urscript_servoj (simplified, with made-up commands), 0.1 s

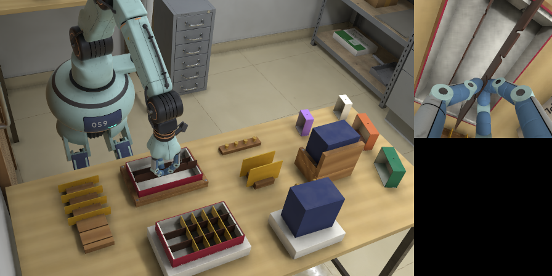R joints -6 23 98 0 51 8, 478 57 67, -3 2 -100, 100 -3 -3, 0, tips 0 -8 146, 6 4 146, -6 4 146. Torso joints 229. Camera 1320 -321 1067, -63 38 -68, 44 89 10
servoj([-0.1046, 0.4077, 1.7051, 0.0042, 0.8865, 0.1323])
rq_move(255)
set_thumb([0.000, -0.008, 0.146])
set_index([0.006, 0.004, 0.146])
set_middle([-0.006, 0.004, 0.146])
set_torso([0.229])

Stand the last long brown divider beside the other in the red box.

servoj([-0.1044, 0.4140, 1.7082, 0.0047, 0.8772, 0.1320])
rq_move(253)
set_thumb([-0.001, 0.005, 0.139])
set_index([-0.009, -0.005, 0.136])
set_middle([0.009, -0.006, 0.135])
